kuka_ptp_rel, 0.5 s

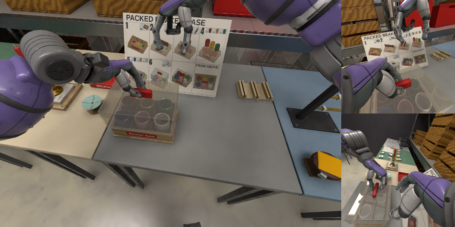R joints 107 38 -60 84 100 -81 -1, 542 -82 278, -28 14 -95, 60 80 -6, 57, tips 15 11 124, 24 82 125, 7 83 126, -10 40 66. L joints 78 41 -51 118 58 -70 54, 489 25 178, -14 -41 -90, -95 31 1, 11, tips 16 -35 124, 24 -61 125, 7 -60 124, -10 -43 56. Torso joints 426. Base. Head -10 54. Camera 161 -13 498, 58 -10 -81, -17 -98 0

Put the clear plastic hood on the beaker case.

R: GRIP(56.9)
L: PTP_REL {A1 -1.37, A2 0.19, A3 -0.36, A4 0.27, A5 -1.87, A6 1.16, A7 0.35}
L: GRIP(0.0)
